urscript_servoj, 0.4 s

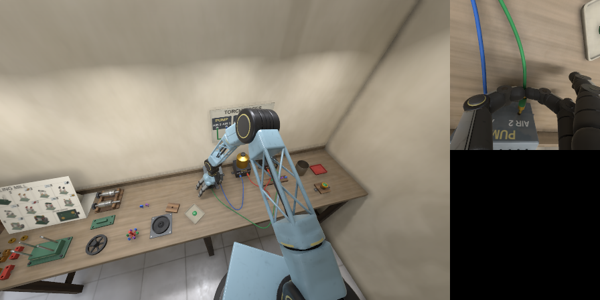R joints -29 60 17 97 -23 23 -69, 555 478 843, -3 10 -99, -61 78 10, 0, tips 0 -12 159, 30 94 177, 0 8 161, -30 95 176. Torso joints 660. Base. Head 15 45. Camera 19 225 1814, 68 19 -71, 27 -96 0
servoj([-0.5087, 1.0526, 0.2935, 1.7016, -0.3993, 0.3968, -1.2123])
rq_move(255)
set_thumb([0.000, -0.012, 0.159])
set_index([0.030, 0.094, 0.177])
set_middle([0.000, 0.008, 0.161])
set_ring([-0.030, 0.095, 0.176])
set_torso([0.660])
set_base([0.000, 0.000, 0.0000])
set_head([0.2683, 0.7845])

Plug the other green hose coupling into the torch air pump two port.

servoj([-0.5033, 1.0610, 0.2977, 1.6825, -0.3998, 0.4089, -1.2186])
set_thumb([0.000, 0.002, 0.150])
set_index([0.030, 0.095, 0.176])
set_middle([0.000, -0.012, 0.147])
